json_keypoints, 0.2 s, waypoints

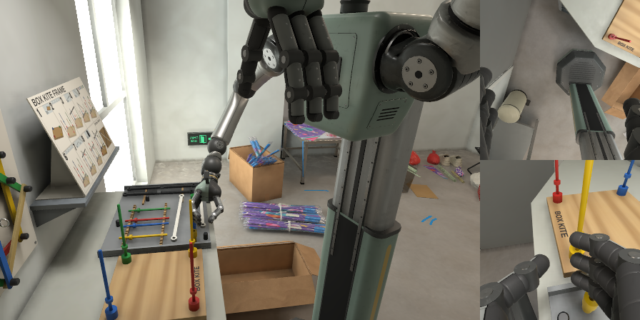R 343 -236 111, 45 79 -40, 88 -47 6, 20, tips 0 -20 145, 23 19 147, 0 18 146, -23 18 146. L 441 258 603, 0 0 -100, 0 -100 0, 126, tips 0 76 145, 23 -74 147, 0 -74 147, -23 -74 147. Base. Camera 657 570 670, -44 -81 -38, -88 47 2
{"right": {"points": [288.5, -331.7, 158.8, 325.2, -226.8, 109.3, 360.8, -245.9, 111.7], "thumb": [0.0, -19.9, 144.7], "index": [23.0, 18.5, 146.6], "middle": [0.0, 18.2, 146.2], "ring": [-23.0, 17.8, 146.0]}, "left": {"points": [441.2, 257.5, 722.9, 440.9, 184.7, 602.7, 440.9, 330.8, 603.1], "thumb": [0.0, 75.7, 144.9], "index": [23.0, -74.1, 146.5], "middle": [0.0, -74.1, 146.5], "ring": [-23.0, -74.1, 146.5]}, "base": [0.0, 0.0, 0.000]}

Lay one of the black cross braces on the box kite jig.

{"right": {"points": [306.0, -357.7, 174.6, 316.6, -255.5, 109.4, 356.0, -265.0, 113.6], "thumb": [0.0, -20.4, 144.5], "index": [23.0, 17.9, 146.7], "middle": [0.0, 17.5, 146.2], "ring": [-23.0, 17.2, 146.0]}, "left": {"points": [440.7, 258.1, 722.9, 440.5, 185.2, 602.9, 440.5, 331.3, 603.0]}, "base": [-0.2, 0.2, 0.000]}
